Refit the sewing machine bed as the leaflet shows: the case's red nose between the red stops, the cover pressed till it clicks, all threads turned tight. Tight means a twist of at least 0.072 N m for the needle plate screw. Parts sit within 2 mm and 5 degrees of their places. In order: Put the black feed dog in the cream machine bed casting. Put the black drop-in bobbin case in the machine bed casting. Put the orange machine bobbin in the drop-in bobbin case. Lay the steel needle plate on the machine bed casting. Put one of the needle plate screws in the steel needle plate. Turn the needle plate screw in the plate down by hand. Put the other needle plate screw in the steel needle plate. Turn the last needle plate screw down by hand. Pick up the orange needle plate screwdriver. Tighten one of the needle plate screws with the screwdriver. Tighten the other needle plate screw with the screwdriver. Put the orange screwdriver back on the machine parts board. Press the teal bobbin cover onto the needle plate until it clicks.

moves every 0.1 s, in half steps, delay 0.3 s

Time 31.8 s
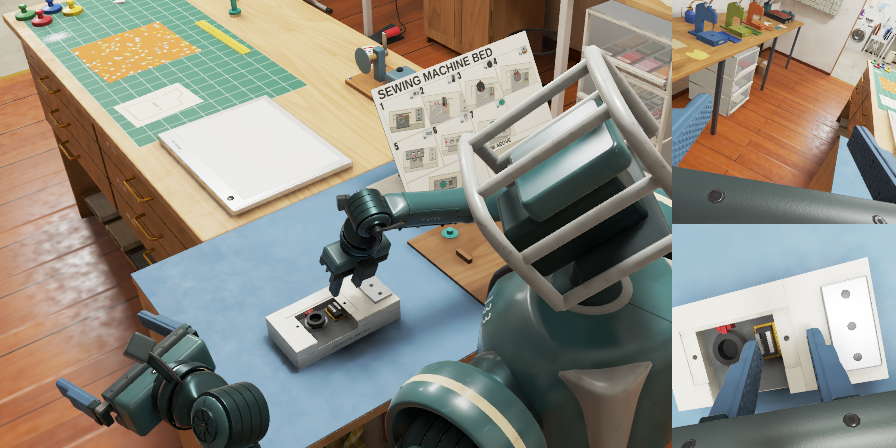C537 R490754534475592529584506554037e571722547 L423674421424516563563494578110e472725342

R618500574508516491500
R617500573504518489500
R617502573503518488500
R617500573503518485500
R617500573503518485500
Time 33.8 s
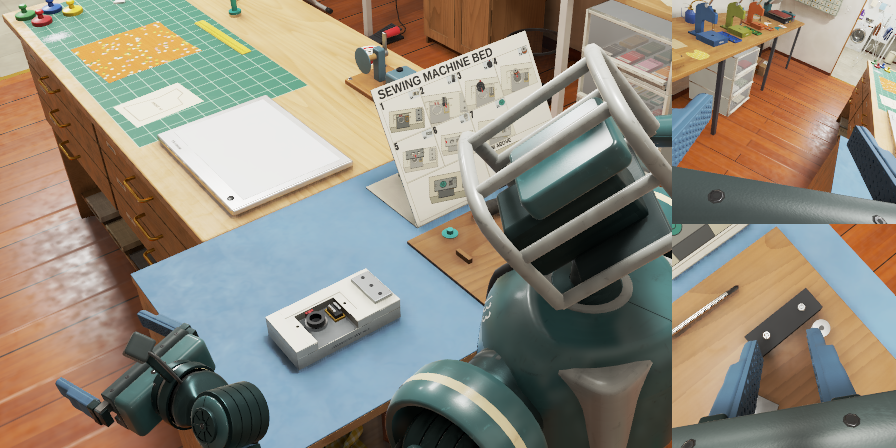C537 R610755608507582557599486508037e657682528 L423673421424516563563494578110e473725342

R505526503502500506500
R500514500501500502500
R500506500
hold
hold
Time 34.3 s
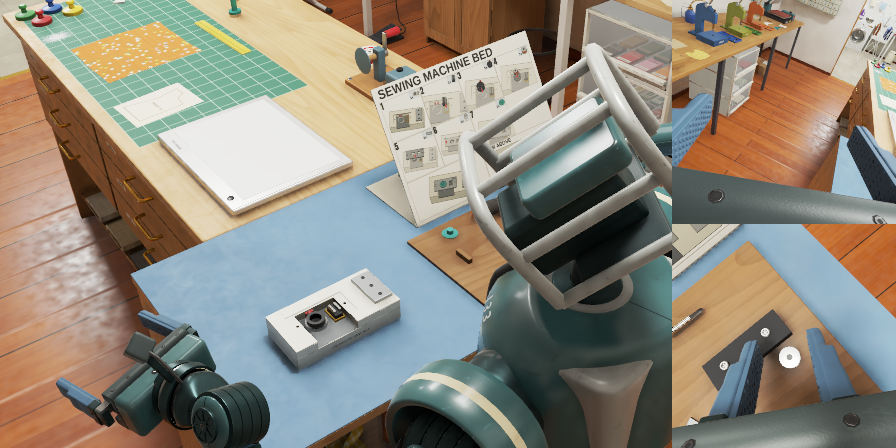C537 R619763614494580560600500510037e658681526 L423674421424516563563494578110e473725342

R499508498500500500493
R499516498
R499522498
R500522500
R500522500
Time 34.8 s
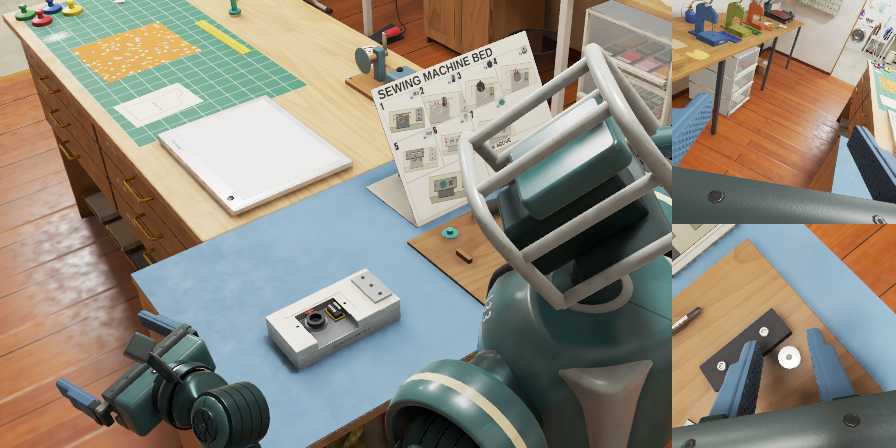C537 R619764614494579560599500510036e658681527 L423674421424516563563494578110e473725342

R500518500
hold
hold
R500502500
R500502500499500498470
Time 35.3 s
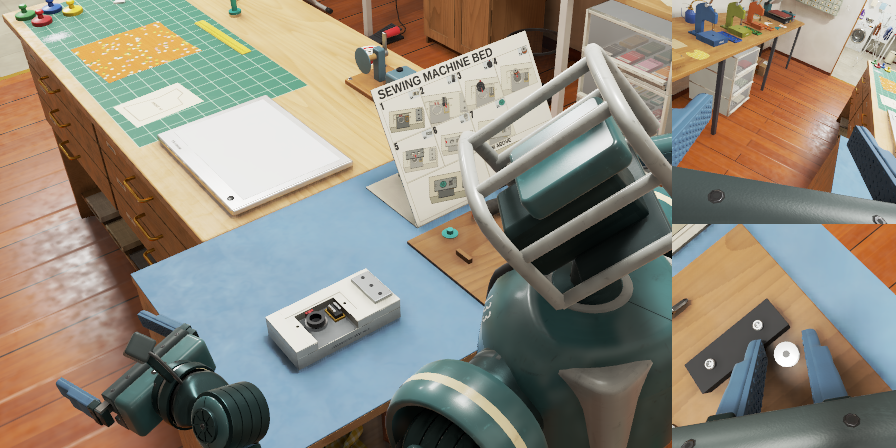C537 R619769614494580560599500510030e657683528 L423674421424516563563494578110e473725342

hold
hold
hold
hold
hold
hold
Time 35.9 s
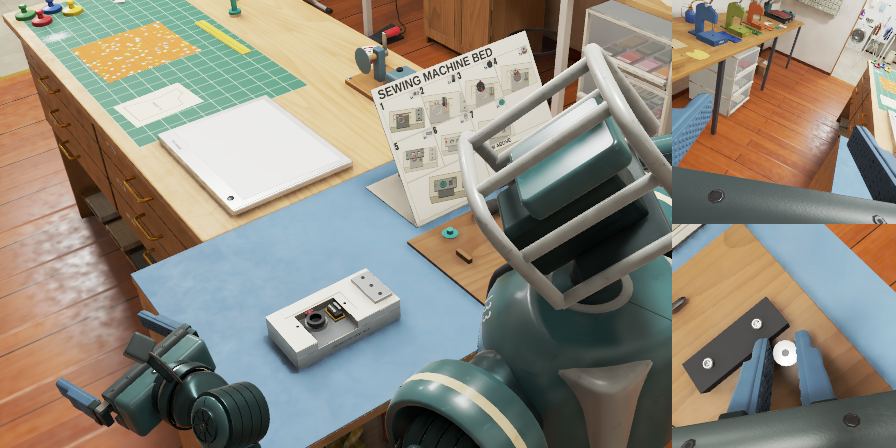C537 R619770613494580560599499510019e657683529 L423674421424516563563494578110e473725342

hold
R500490500
R499476498
R495456497500500497500
R485440491498498491500
R455440472496494488500
R421450453497490487500
R398468440497486487500
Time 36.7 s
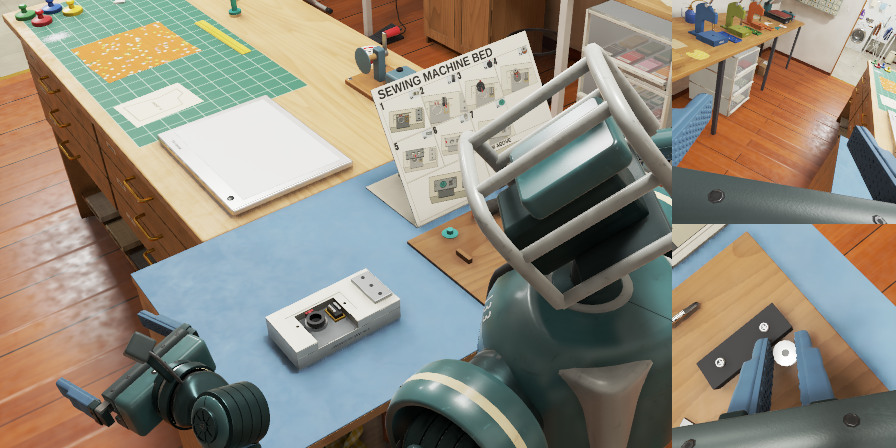C537 R618763613496580560599498510019e658682527 L423674421424516563563494578110e473725342

R391482434495482491500
R389492432495480494500
R385496430495478497500
R384498432496474498500
R382500430496472501500
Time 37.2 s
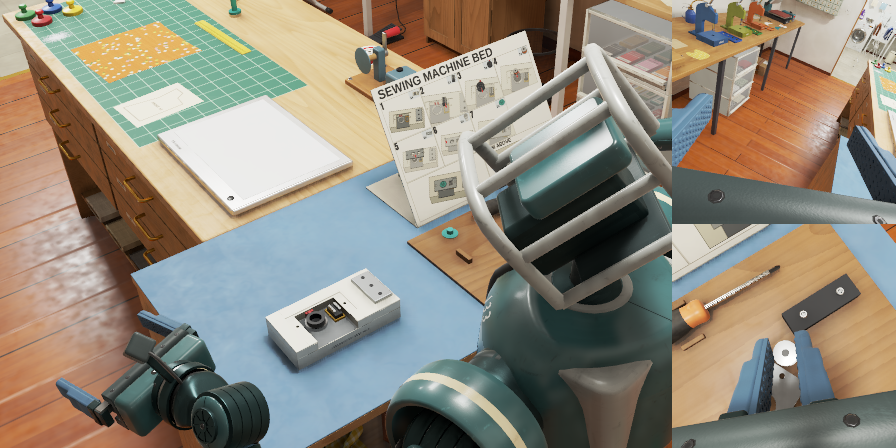C537 R595753599497582557597488522019e657682528 L423674421424516563563494578110e473725342

R385500430497470503500
R385498430495470504500
R384498429497468503500
R382498430497468503500
R382498430498468504500
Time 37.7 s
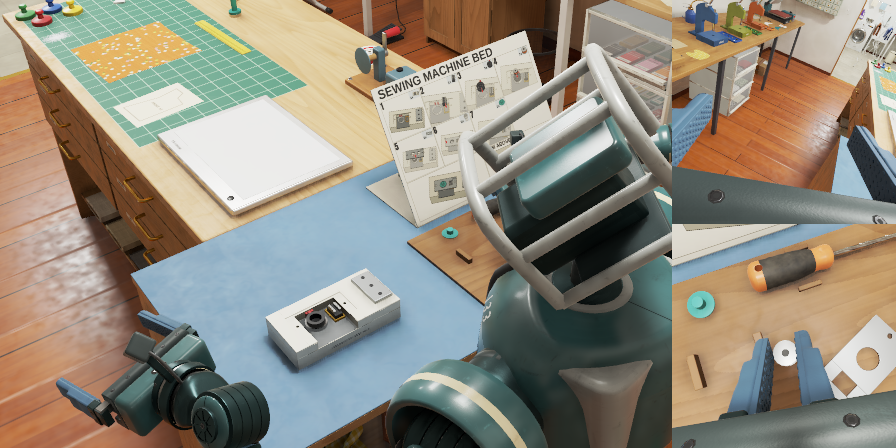C537 R565753581484584552589489545019e648692538 L423674421424516563563494578110e473725342

R382498430498468504500e413554539
R385498430498468504500
R384498432498470504500
R384498429498470504500
R384498429499470506500
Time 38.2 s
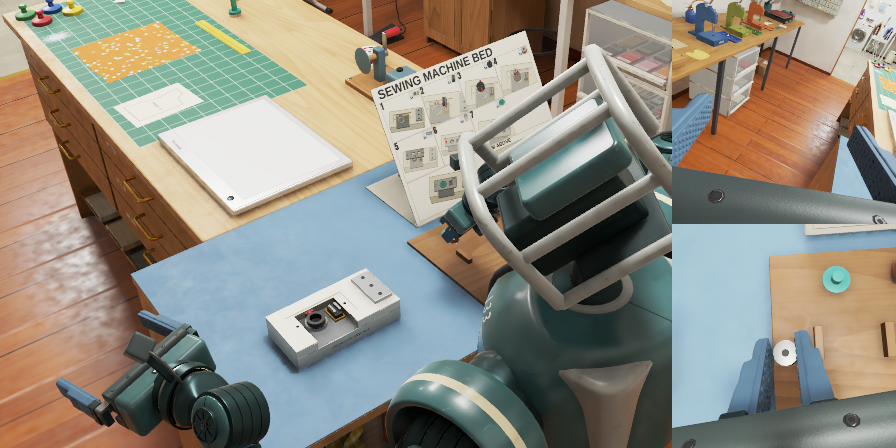C537 R535752562468584543572492569019e629707549 L423674421424516563563494578110e472725342

R382498430498472507500
R384498432496474508500e395522497
R385498430498474510500e397516490
R387500429499476508500e399516483
R395506436499480508500e404516477
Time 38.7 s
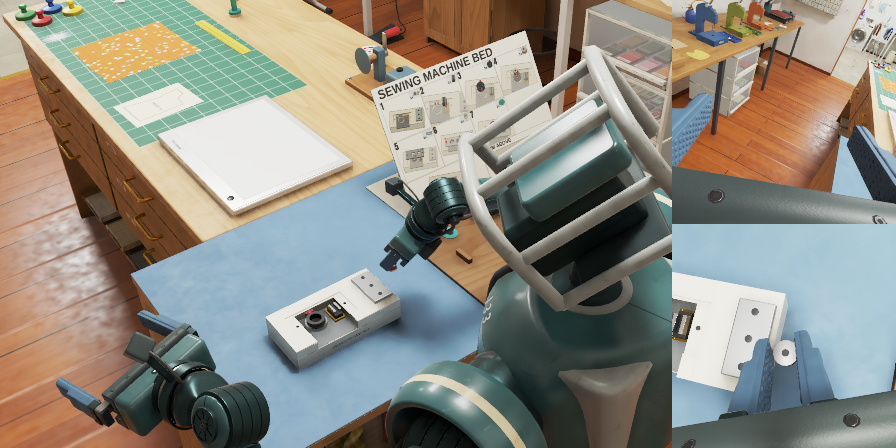C537 R504752544455583531552497585019e601718553 L423674421424516563563494578110e472725342

R405508443501484507500
R428518458499488506500
R448526470500492503500
R473530486
R492524493
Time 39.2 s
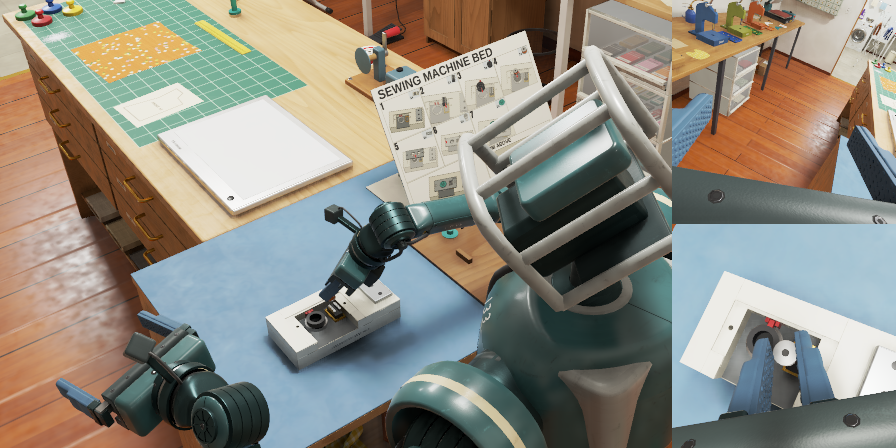C537 R477753527445580521536500593019e576722549 L423674421424517563563494578110e472725342

R500514500
hold
R501502502
hold
hold
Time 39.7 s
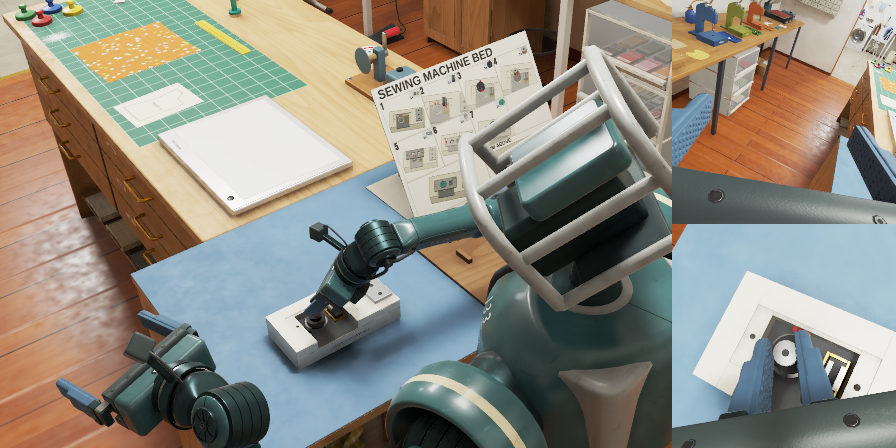C537 R472758524443580520533500594019e570725545 L423674421424516563563494578110e472725342

R501504502
R500508503
R500508503
R501506502
R500504500
R500504500
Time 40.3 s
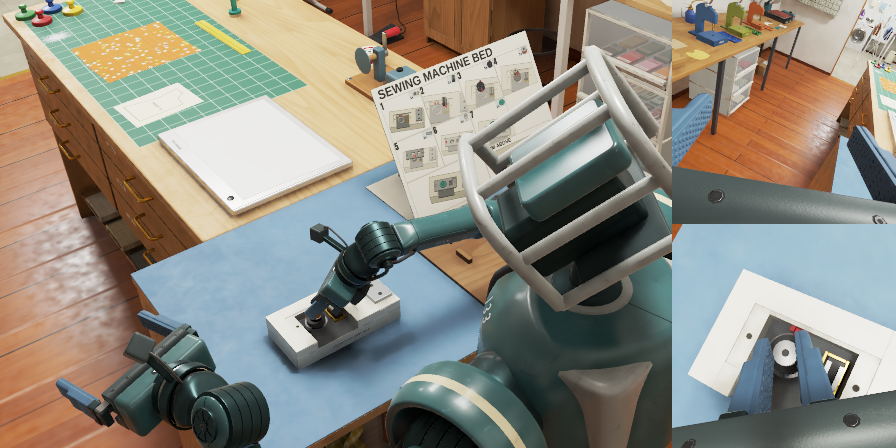C537 R472760524444580520534500594019e570726545 L423674421424516563563494578110e472725342

R500504500
R500506500
R500510500
R500500500
hold
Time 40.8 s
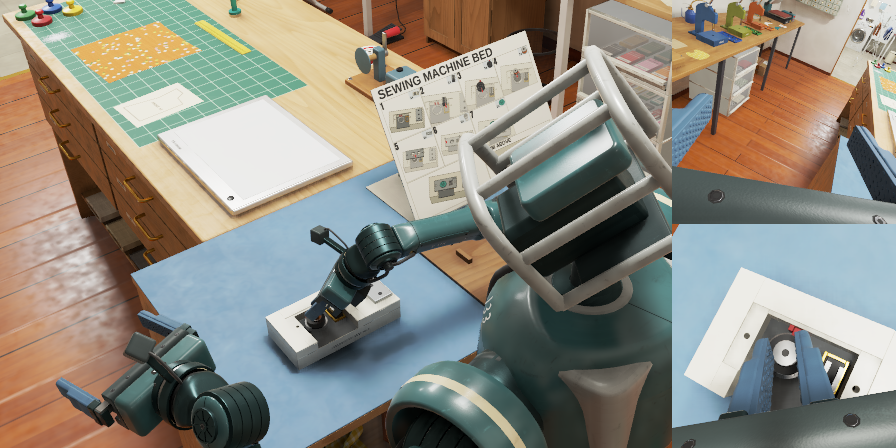C537 R472760524443580520534500594019e571726545 L423674421424516563563494578110e472725342

hold
hold
hold
hold
hold
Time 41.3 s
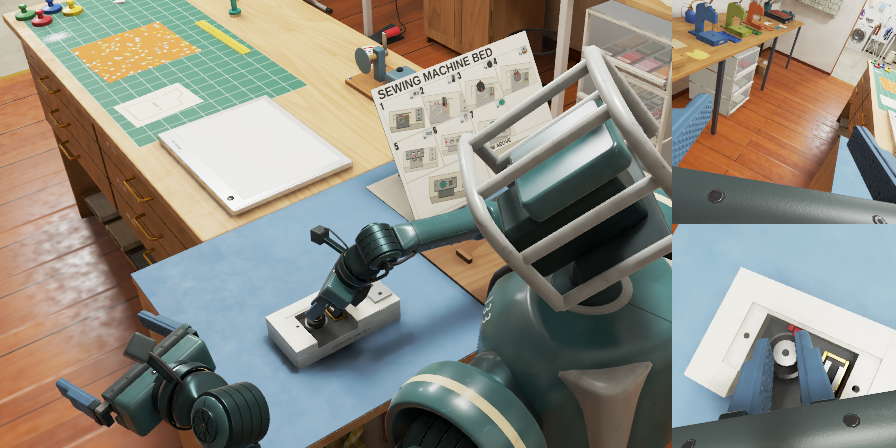C537 R472760525444580520534500594019e571726545 L423674421424516563563494578110e472725342

R500500497
hold
R500502497
R500504500
R500506500
R500508500
R500508500
R500508500
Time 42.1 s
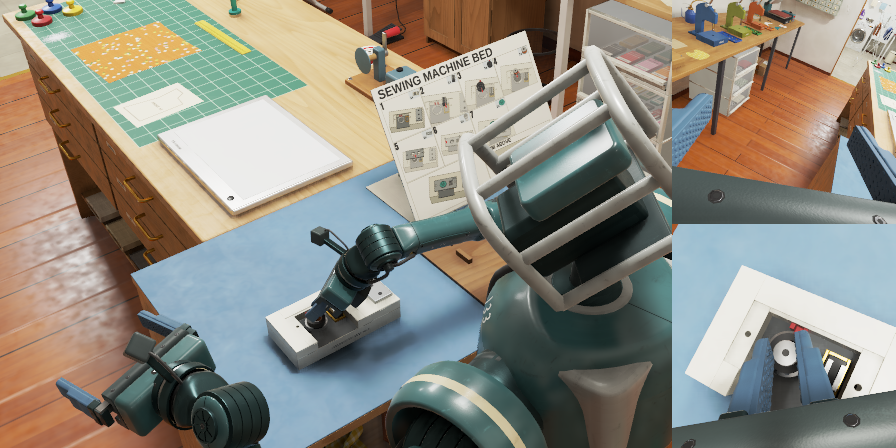C537 R472761524444580520534500594019e571726545 L423674421424516563563494578110e472725342

R500506500
R500508500
R500500500500500500500
hold
hold
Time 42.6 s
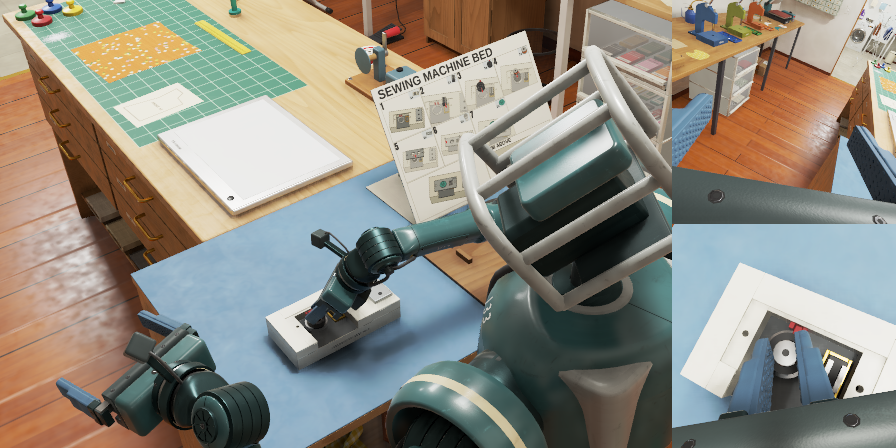C537 R472762524443580520534500594019e571727545 L423674421424516563563494578110e472725342

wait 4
R500500500500500500510
R500500500500500500507
hold
hold
hold
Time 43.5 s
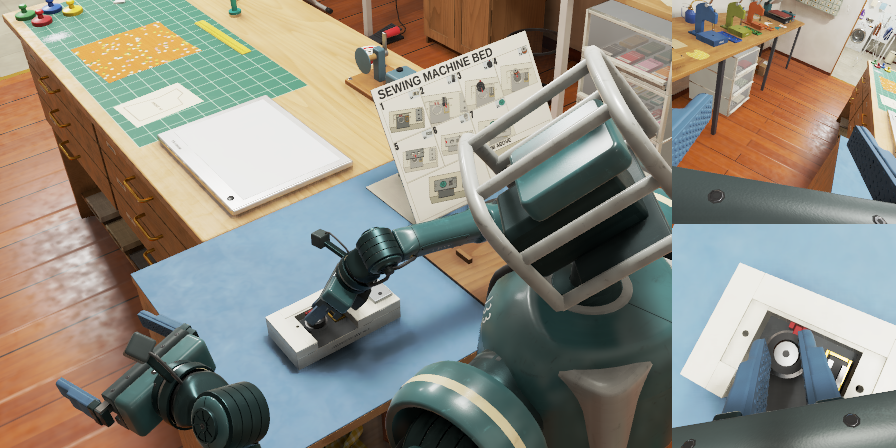C537 R472762524443580520534500594027e571727545 L423674421424516563563494578110e472725342

hold
R500486500
R504472502
R524464511494506499500
R551466526492514499500
R581474540490522498500
R601484550490530498540
R613492558490538498540
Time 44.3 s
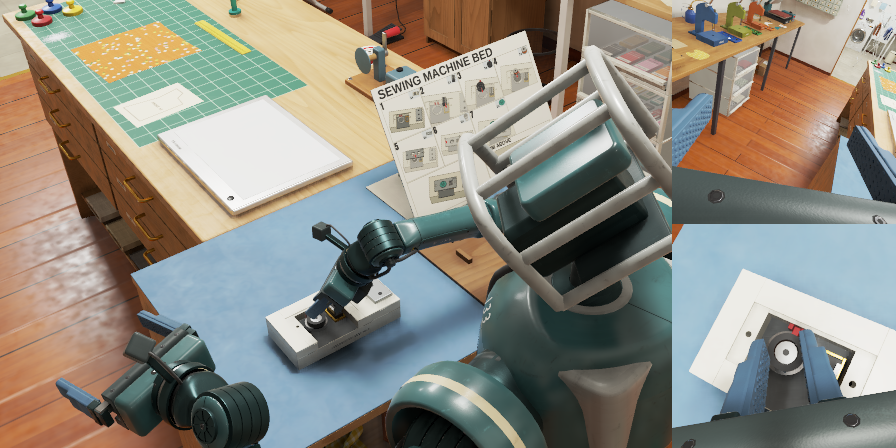C537 R474758525444580520535501594026e572725546 L423674421424516563563494578110e472725342

R617498560490544498540
R619502559490548500540
R619502559488550502500
R619502559488552504500e611466498
R620502560488554504500
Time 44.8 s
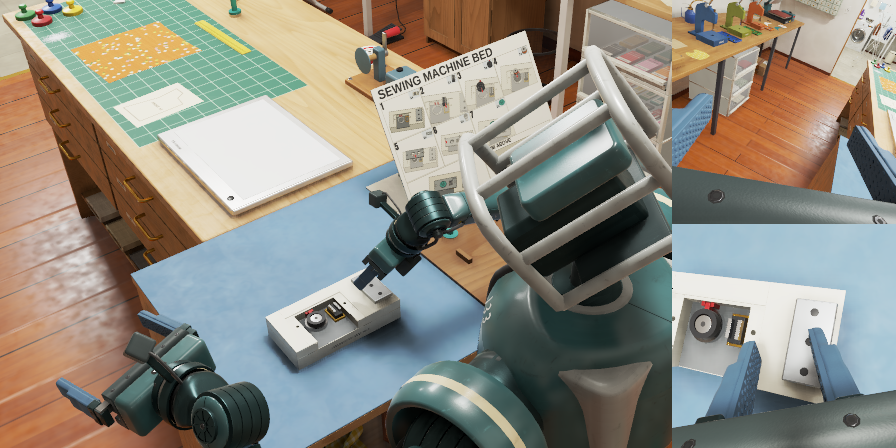C537 R500753538452583528560508580044e594723552 L423674421424516563563494578110e472725342

R619502559489556506500
R619502559489556506500
R619500559491556508500
R617500560492556506500
R617500560494554505500
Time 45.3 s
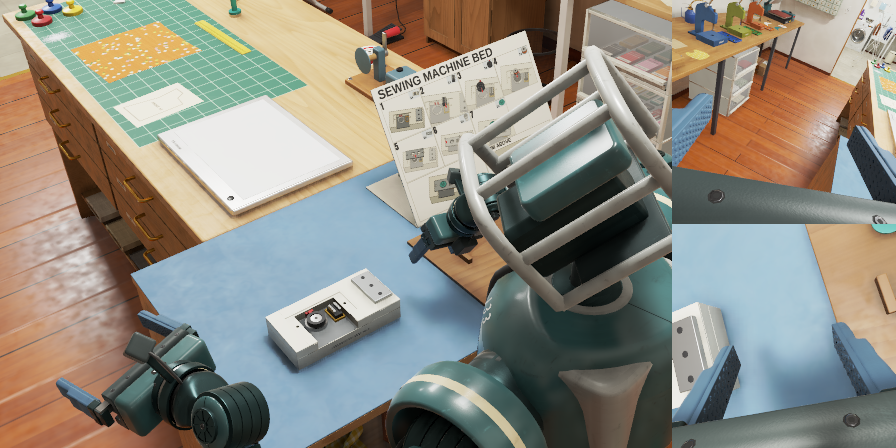C537 R531753553464585539589518542075e623714550 L423674421424516563563494578110e472725342

R616502558494552505500
R616502558484548503500
R615506557473544498500
R607512553462540494500
R593520546454532493500
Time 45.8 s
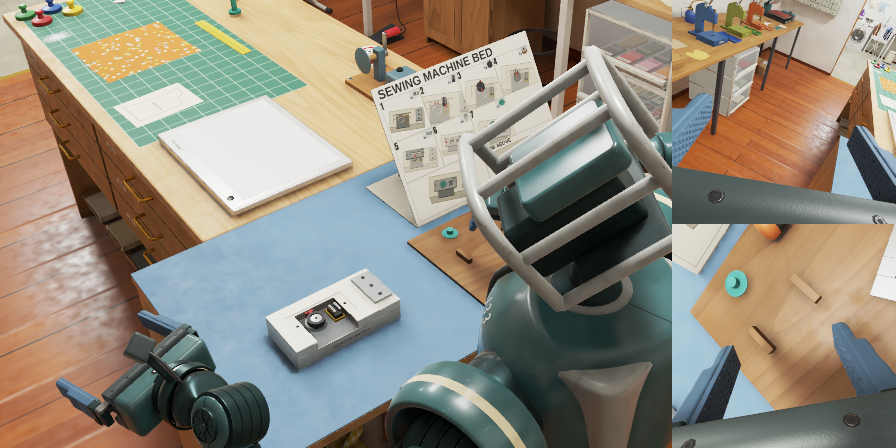C537 R562754569481586547597525493075e646694540 L423674421424516563563494578110e472725342

R573530536454524493500
R553538524458518495500
R527544512465514495500
R509540505473510496500
R500532500
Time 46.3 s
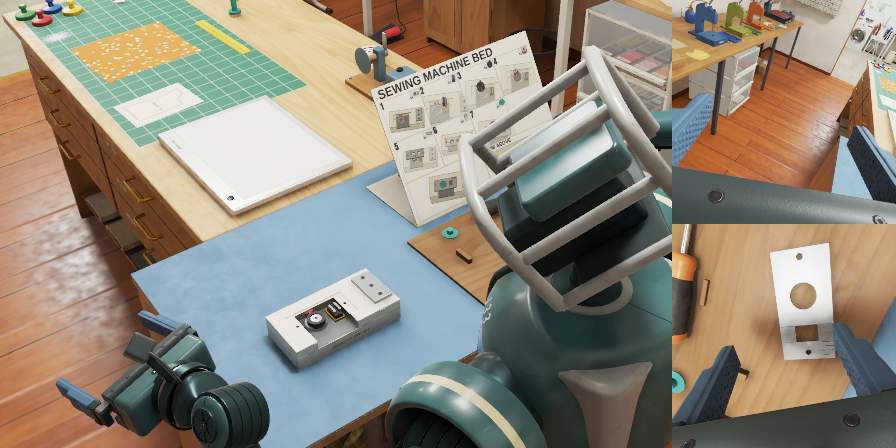C537 R588758582496598520589512456075e652684534 L423674421424516563563494578110e472725342

R500520500496502498500
R500510500
R500504500500500500500
hold
hold
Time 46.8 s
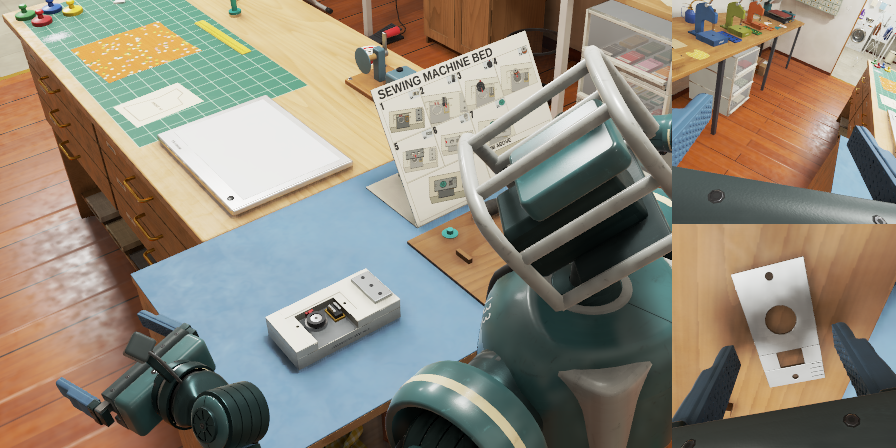C537 R591767583500600500585500448075e648691538 L423674421424516563563494578110e472725342

R500500500500500500492
R500504500
R500508500
R500512500
R498512501498498501500
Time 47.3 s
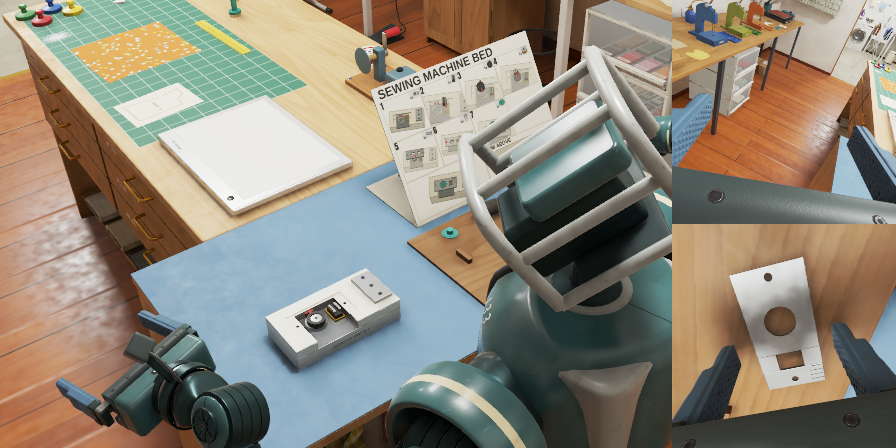C537 R591767583500600500585500448070e648692538 L423674421424516563563494578110e472725342

R498510501
R500510500
R502510499
R500512500
R500512500
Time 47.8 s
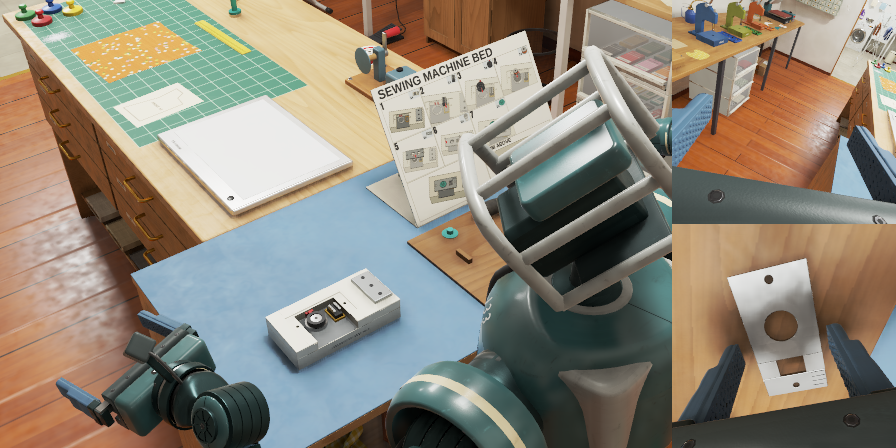C537 R591770584499600499586500449067e647693539 L423674421424516563563494578110e472725342

R500512500
R500510500
R500510500
R500500500
hold
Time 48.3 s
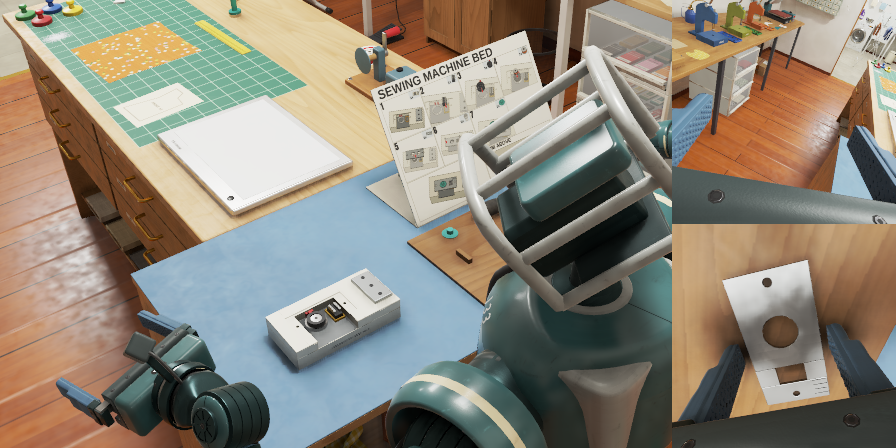C537 R591773583499600499586500449067e647693539 L423674421424516563563494578110e472725342

hold
hold
hold
hold
R500500500500500500460
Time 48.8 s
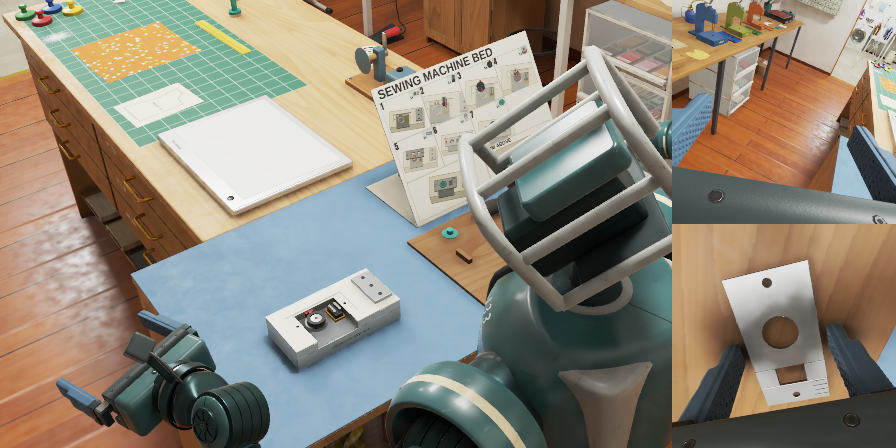C537 R591773583500600499586500449067e647694539 L423674421424516563563494578110e472725342

R500500500500500500460
R500500500500500500460
R500500500500500500490
R500500500500500500490
R500500500500500500490
hold
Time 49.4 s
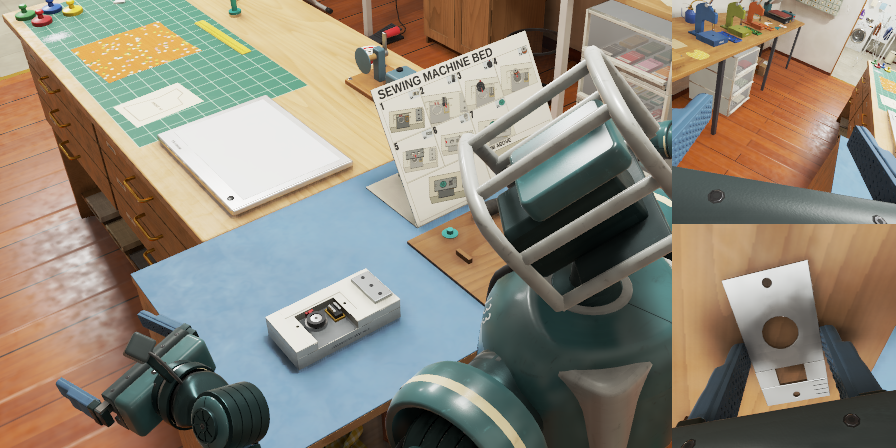C537 R591773583500600499586500449058e647694539 L423674421424516563563494578110e472725342

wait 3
R500490500
R500478500503498500500
R500460500514494499500
R495446497527486499500
R477438488538476500500
R457438478544468501500
R437450469546462499500
R423466462543456499500
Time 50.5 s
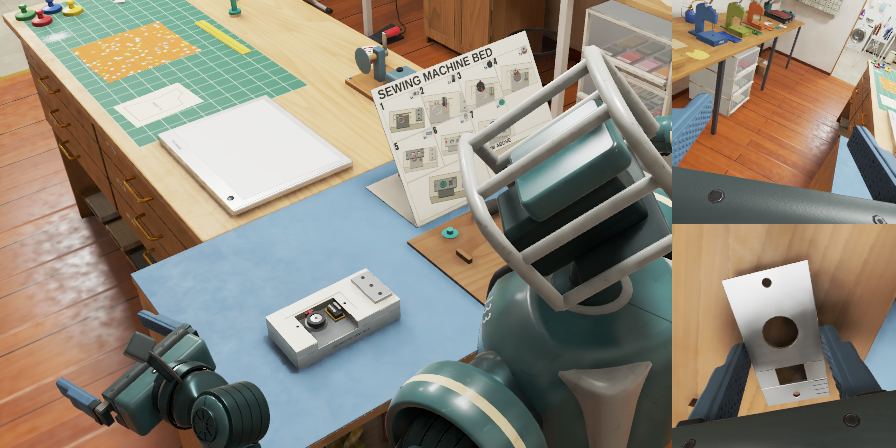C537 R591766583500600509588504453058e650689537 L423674421424516563563494578110e472725342

R414482456534450498500
R408488453527446496500
R407494454519444492500
R407498454511442488500
R410500454509440485500
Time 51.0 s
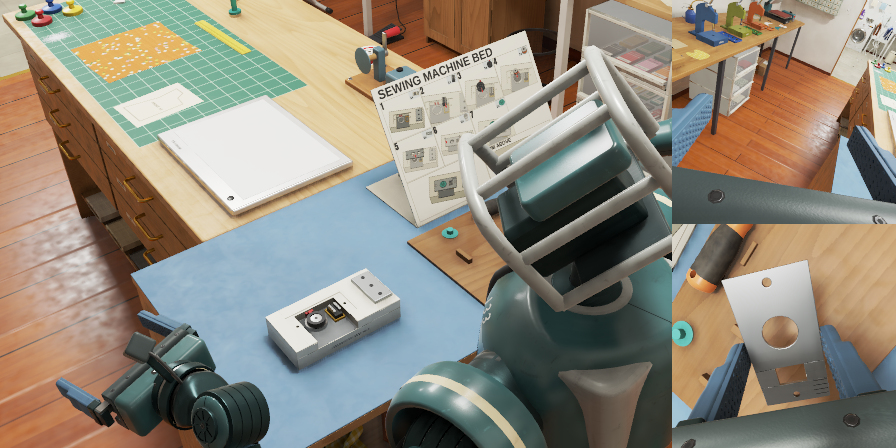C537 R574754575490589544599515492058e651686535 L423674421424516563563494578110e472725342

R413498455509440485500
R415498458509442485500
R415498458510442484500e433560528
R416500459512442486500
R418498458513442487500
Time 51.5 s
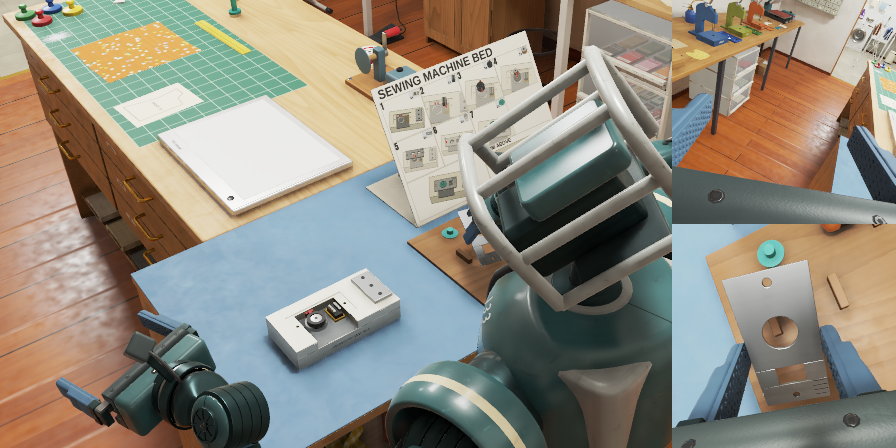C537 R550754563475586545590503544058e639704544 L423674421424516563563494578110e472725342

R418498458516442487500
R417498457516442487500
R415500455517442489500
R413500455517442489500
R410498454516442487500
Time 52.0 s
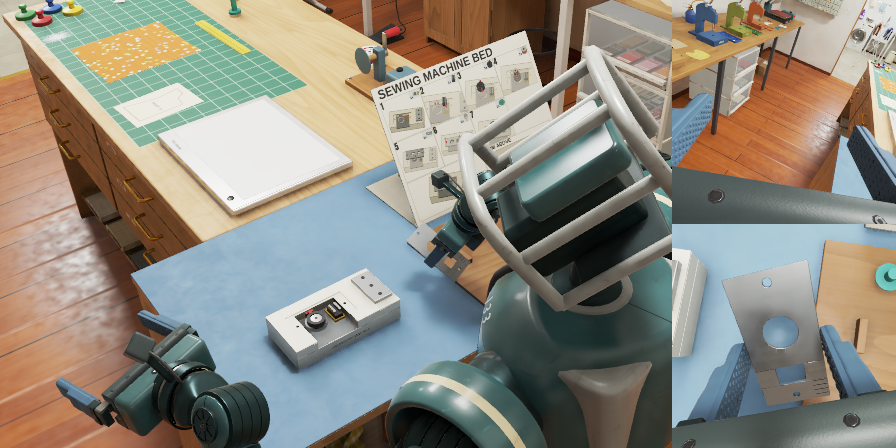C537 R529753552464585538555486583058e620718550 L423674421424516563563494578110e472725342

R407498454512442483500
R408498453506446475500
R413500455498450468500
R418502458493454462500
R423504462489460458500
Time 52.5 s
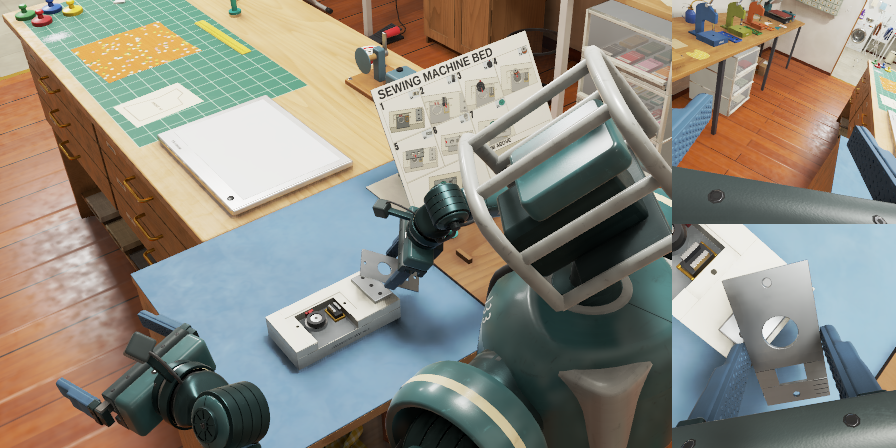C537 R505753540457586529503470595058e597723552 L423674421424516563563494578110e472725342

R427504464484466454500
R435508467484472454500
R450516473485478458500
R466522483487484467500
R484526493492492481500
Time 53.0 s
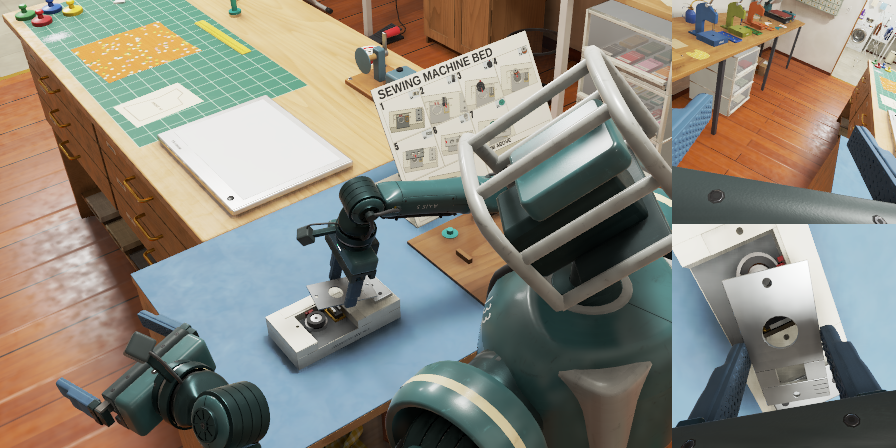C537 R484755529483598508457485589058e564717546 L423674421424517563563494578110e472725342

R496522498497498493500
R501514502
R501504502500500500500
hold
hold
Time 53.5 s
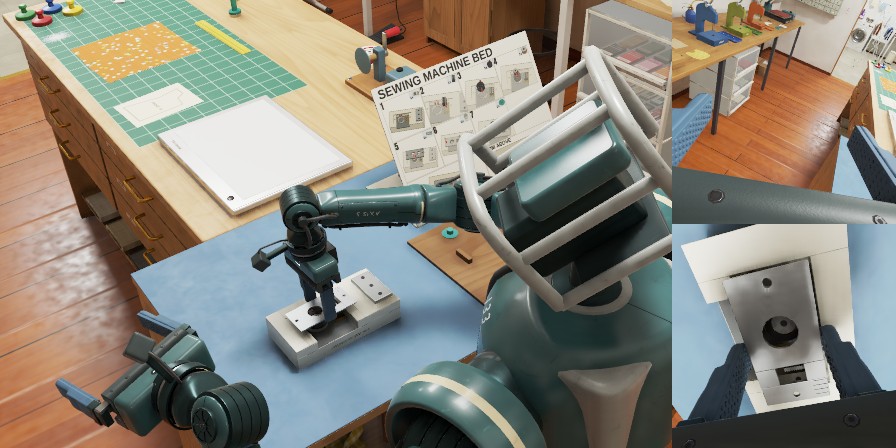C537 R476760525508600498445506583058e546713535 L423674421424516563563494578110e472725342

R500504503502500499500
R500508503502498496500
R500508500
R500504500
R498502501
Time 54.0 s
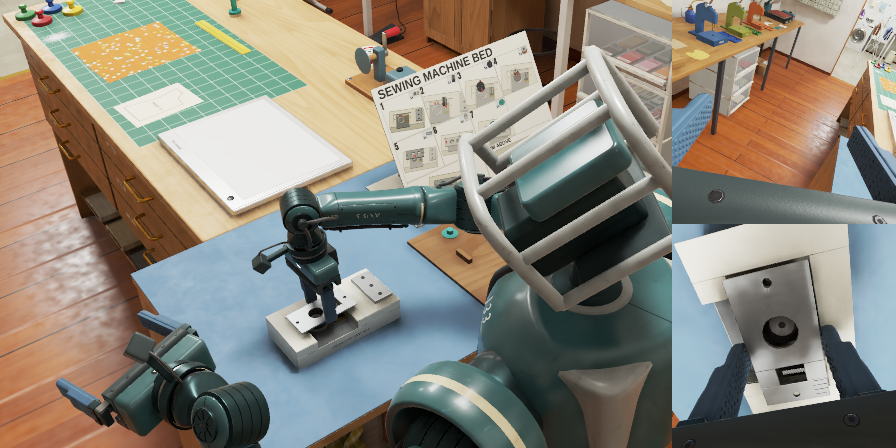C537 R476761525508600498445506583058e546714535 L423674421424516563563494578110e472725342

R497502503
R496502501501500502500
R496504501502500506500
R496506501502500509500
R496506501502500509500
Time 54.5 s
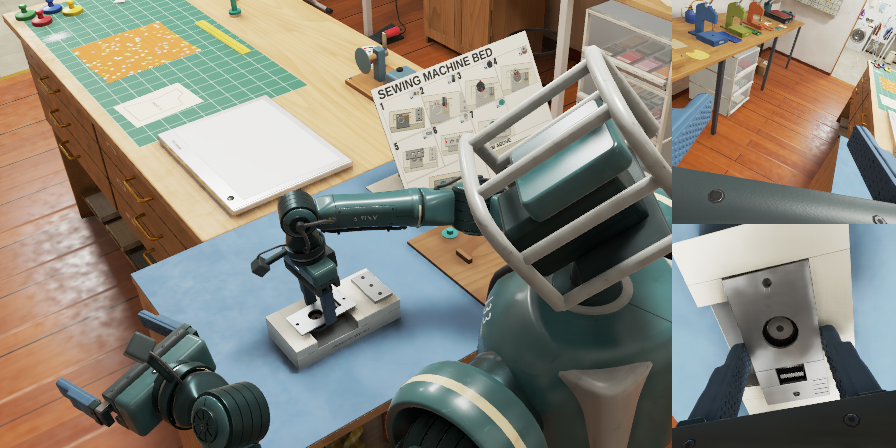C537 R476762525509600499444506583058e545714534 L423674421424516563563494578110e472725342

R498506501501500507500
R498506501499500506500
hold
R500506500498500501510
R500506500500500500506
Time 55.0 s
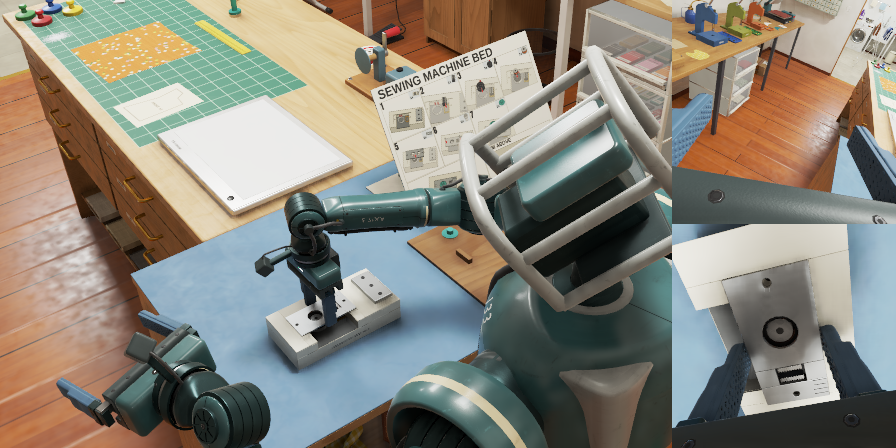C537 R476763525503600500444501583058e548715536 L423674421424516563563494578110e472725342

hold
hold
hold
hold
R503504500
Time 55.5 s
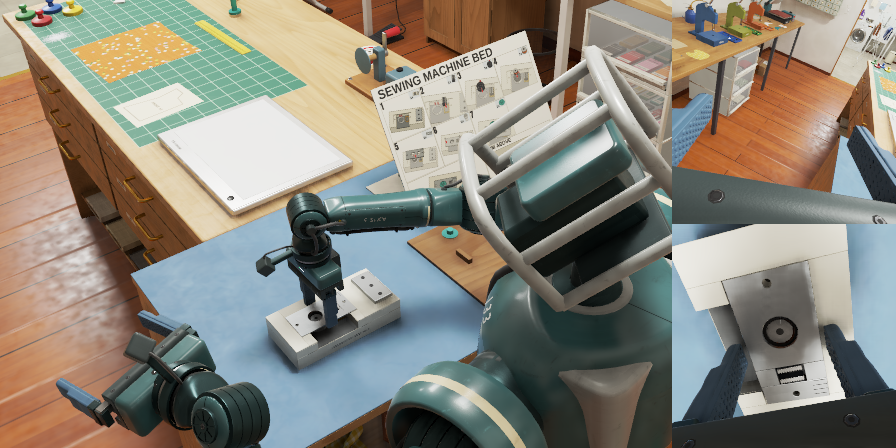C537 R476763525502600501444500583063e549715536 L423674421424516563563494578110e472725342

R503504497
R503502497
R505502496
hold
R503502497
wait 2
R500502500
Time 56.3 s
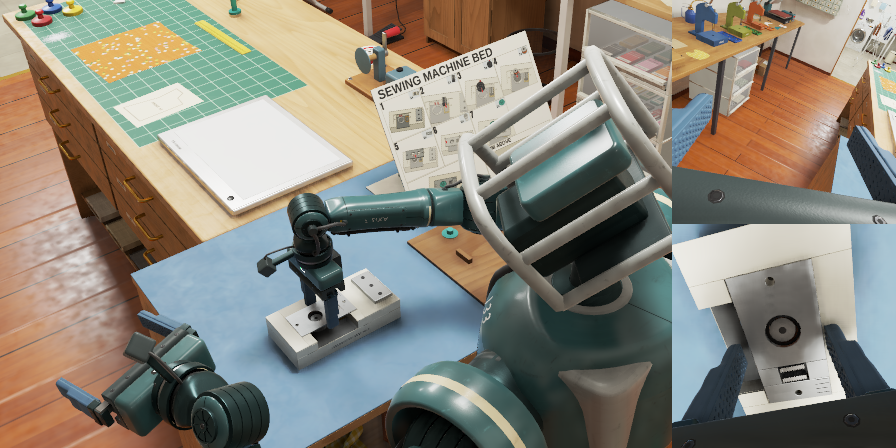C537 R476763525502600501444500583064e549716537 L423674421424516563563494578110e472725342

R498502501
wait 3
R500500500
R502500499
hold
R502500499
hold
R498500501
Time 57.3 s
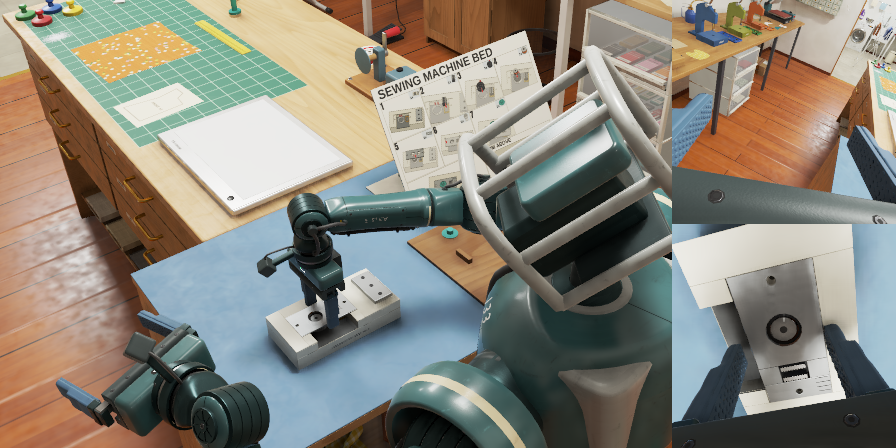C537 R476763525502600500444501583064e549716537 L423674421424516563563494578110e472725342

R497500503
hold
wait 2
R500486500500500503500
R503472503502500506500
R518466513507500518500
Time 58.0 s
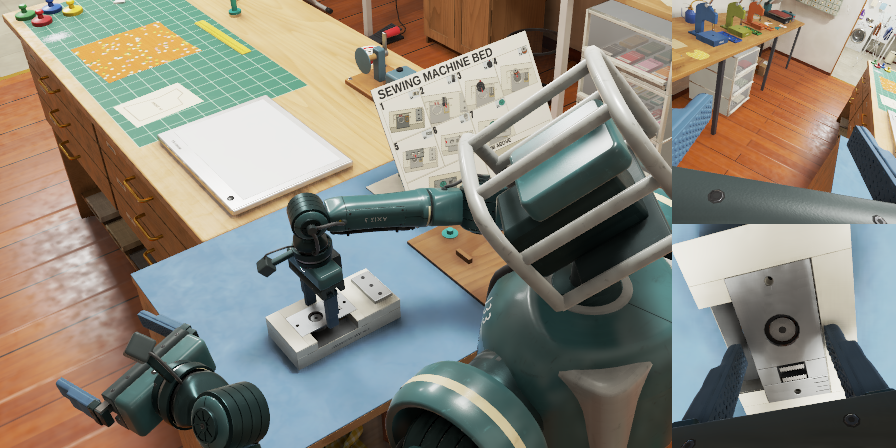C537 R476763525502600500444501583063e549716536 L423674421424516563563494578110e472725342

R540468527514498530500
R565476546521498542500
R582482557526498546462
R596490562530496540500
R604494566532496533500
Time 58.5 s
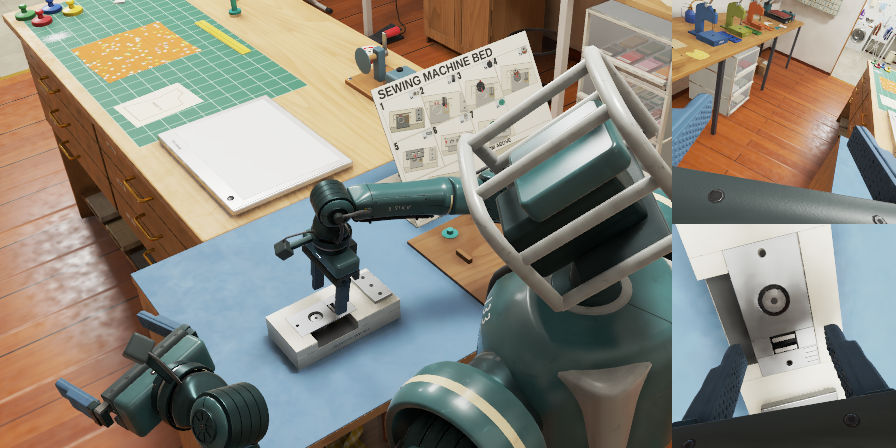C537 R481756529486599507445486582064e557715543 L423674421424516563563494578110e472725342

R610498570531498519500
R611500575528498506500
R610502576521498494500
R613502576517500486500
R614500575515502480500
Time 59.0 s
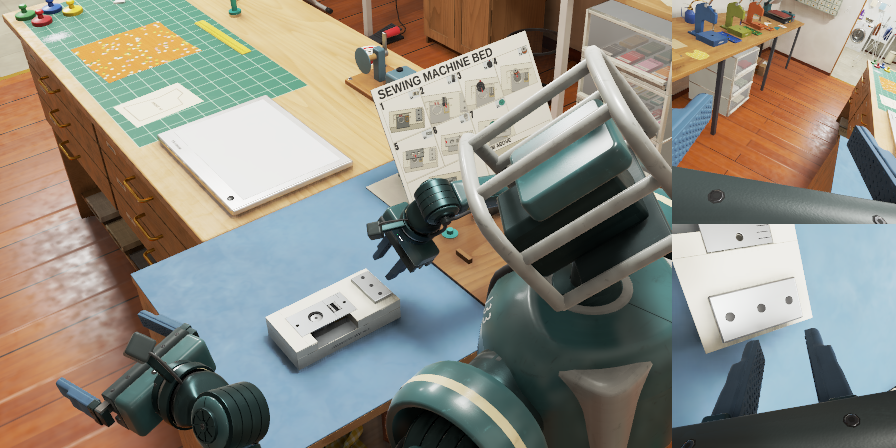C537 R508754546458585532452450572030e598716554 L423674421424516563563494578110e472725342

R614500575514502479500
R613500576512500480500
R613500576512500480500
R614500578512500480500
R613500576511500478500
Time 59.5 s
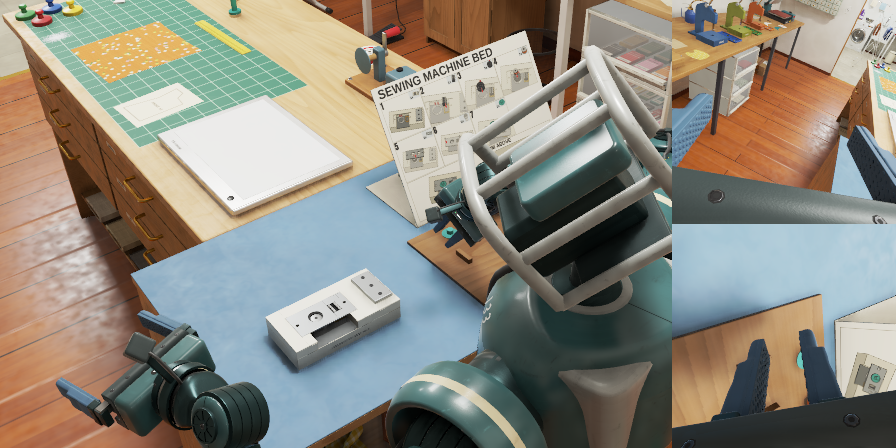C537 R537754566469584544445446564026e627706550 L423674421424516563563494578110e472725342

R613500576508500478500
R613500576505500478500
R611502575495500478500
R608502575481500479500
R604504573467500481500
